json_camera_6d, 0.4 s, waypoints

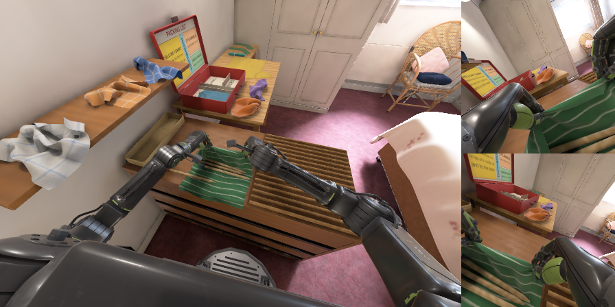R 61 -3 665, -27 39 88, 30 -83 46, 0, tips 15 45 122, 22 56 125, 4 54 124, -13 52 122, -28 53 110. L -98 -39 712, 38 23 89, -26 95 -13, 0, tips 13 -40 125, 21 -49 125, 4 -49 126, -13 -47 122, -28 -49 109. Base. Head 12 50. Camera 1314, 0 -64 -77
{"right": {"position": [0.061, -0.003, 0.665], "rotation": [-0.915, -0.389, -0.108, 0.300, -0.834, 0.462], "gripper": 0.000, "thumb": [0.015, 0.045, 0.122], "index": [0.022, 0.056, 0.125], "middle": [0.004, 0.054, 0.124], "ring": [-0.013, 0.052, 0.122], "little": [-0.028, 0.053, 0.110]}, "left": {"position": [-0.098, -0.039, 0.712], "rotation": [0.884, 0.185, -0.428, -0.265, 0.955, -0.134], "gripper": 0.000, "thumb": [0.013, -0.040, 0.125], "index": [0.021, -0.049, 0.125], "middle": [0.004, -0.049, 0.126], "ring": [-0.013, -0.047, 0.122], "little": [-0.028, -0.049, 0.109]}, "base": [0.000, 0.000, 0.000], "head": [0.208, 0.872]}

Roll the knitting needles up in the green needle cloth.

{"right": {"position": [0.061, -0.003, 0.665], "rotation": [-0.915, -0.389, -0.108, 0.300, -0.834, 0.463], "gripper": 0.000, "thumb": [0.017, 0.057, 0.116], "index": [0.021, 0.046, 0.121], "middle": [0.005, 0.053, 0.123], "ring": [-0.013, 0.052, 0.122], "little": [-0.028, 0.053, 0.110]}, "left": {"position": [-0.099, -0.041, 0.712], "rotation": [0.885, 0.187, -0.427, -0.268, 0.954, -0.137], "gripper": 0.000, "thumb": [0.018, -0.064, 0.116], "index": [0.020, -0.038, 0.121], "middle": [0.005, -0.042, 0.122], "ring": [-0.013, -0.047, 0.122], "little": [-0.028, -0.049, 0.109]}, "base": [0.000, 0.000, 0.000], "head": [0.206, 0.872]}
